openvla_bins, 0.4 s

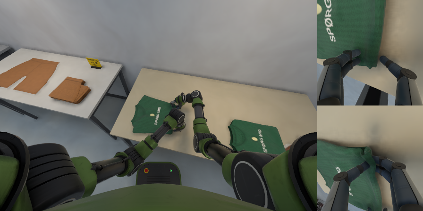R 136 11 976, -33 44 84, 92 36 17, 0, tips 0 -8 142, 12 9 145, -12 9 145. L 99 184 861, -33 44 84, 92 36 18, 44, tips 0 31 146, 12 -30 147, -12 -30 147. Base. Head 0 57. Camera 1661, 0 -54 -84

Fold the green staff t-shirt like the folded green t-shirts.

128 128 128 128 128 128 0 128 128 128 128 128 128 128 128 128 129 113 104 128 127 127 91 128 128 128 128 128 128 128 128 128 128 128 128 128 128
